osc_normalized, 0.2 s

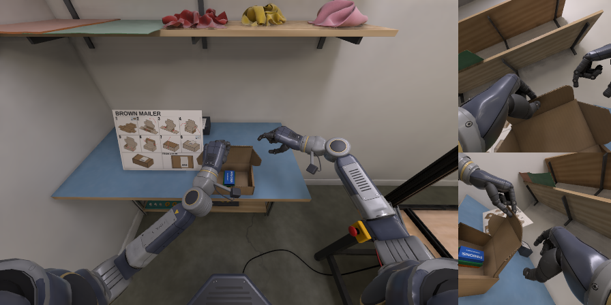R 574 -152 1009, 43 52 -74, 32 68 67, 37, tips 15 10 124, 15 83 125, 7 43 74, -10 40 66, -21 39 60. L 539 3 1032, 82 -35 -45, -48 0 -88, 0, tips 16 -44 122, 16 -54 126, 6 -45 63, -10 -43 56, -22 -41 51. Base. Head 0 45. Camera 112 -2 1430, 71 0 -71, 0 -100 0

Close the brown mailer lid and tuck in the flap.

[0.000, 0.000, 0.000, 0.000, 0.000, 0.000, 0.21, 0.000, 0.000, 0.000, 0.000, 0.000, 0.000, 0.000, 0.000, 0.000, 0.000, 0.000, 0.000, 0.000, 0.000, 0.000, -0.023, -0.001, -0.066, -0.006, -0.171, -0.007, 1.00, -0.006, 0.006, 0.004, 0.000, 0.000, 0.000, 0.000, 0.000, 0.000, 0.000, 0.000, 0.000, 0.000, 0.000, 0.000, 0.000, 0.000, 0.000, 0.000, 0.000]
